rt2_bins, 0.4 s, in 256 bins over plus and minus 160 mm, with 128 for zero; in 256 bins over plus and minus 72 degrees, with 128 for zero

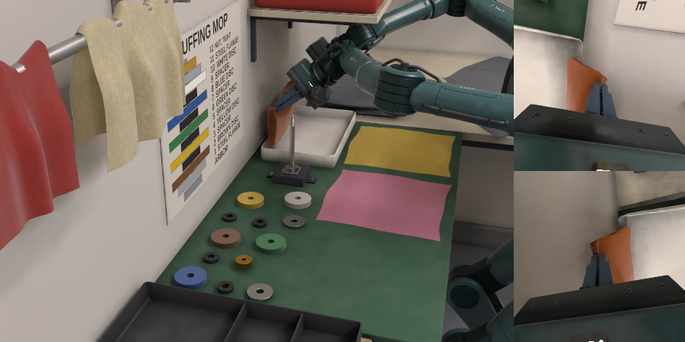R 665 -235 130, 77 0 -64, -64 -1 -77, 2. L 664 -45 126, 76 -1 -65, 65 0 76, 2. Base. Camera 255 1420 700, 27 -85 -44, -95 -30 -1

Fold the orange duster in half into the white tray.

0 120 128 115 129 133 128 255 120 128 115 128 133 128 255 128 128 128
